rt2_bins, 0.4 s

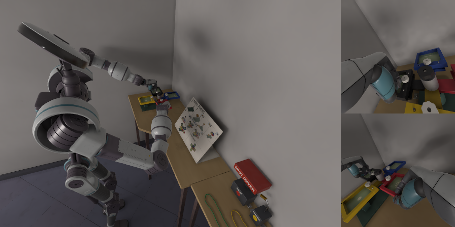R 592 364 93, -25 70 -67, 94 33 0, 1, tips 23 42 153, 26 71 155, 9 56 78. L 629 627 113, 32 8 -94, -82 -47 -32, 0, tips 30 -54 100, 26 -61 154, 8 -54 93. Base. Camera 200 -828 1019, 30 72 -62, 93 -36 3

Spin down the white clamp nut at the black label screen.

0 128 128 128 128 128 128 255 128 128 128 128 128 128 128 128 128 148 114 128 128 128 128 255 128 128 128 128 128 128 128 128 128 128 128 128
